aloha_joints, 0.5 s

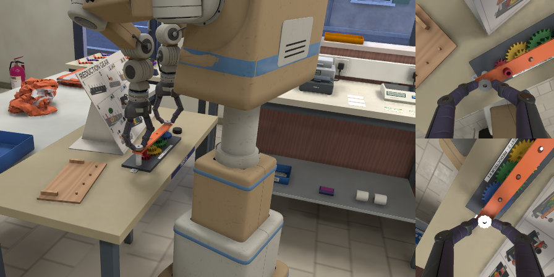R joints 76 15 -106 78 -68 -10 102, 390 -167 79, 0 0 -100, 63 78 0, 23, tips 0 -20 146, 0 20 146. L joints 84 -4 -123 88 -57 -6 -97, 318 67 78, 0 0 -100, -17 -99 0, 23, tips 0 20 146, 0 -19 146. Torso joints 614. Base. Camera -459 911 594, 49 -78 -39, -83 -55 7
[1.459, -0.075, -2.152, 1.529, -0.996, -0.101, -1.697, 0.18, 0.000, 0.020, 0.146, 0.000, -0.019, 0.146, 1.323, 0.256, -1.853, 1.364, -1.181, -0.176, 1.788, 0.18, 0.000, -0.020, 0.146, 0.000, 0.020, 0.146, 0.614, 0.000, 0.000, 0.000]

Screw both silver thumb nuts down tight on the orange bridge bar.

[1.457, -0.078, -2.153, 1.520, -0.995, -0.092, -1.706, 0.28, 0.000, 0.026, 0.146, 0.000, -0.026, 0.146, 1.321, 0.252, -1.854, 1.352, -1.178, -0.168, 1.779, 0.28, 0.000, -0.027, 0.146, 0.000, 0.026, 0.146, 0.614, 0.000, 0.000, 0.000]
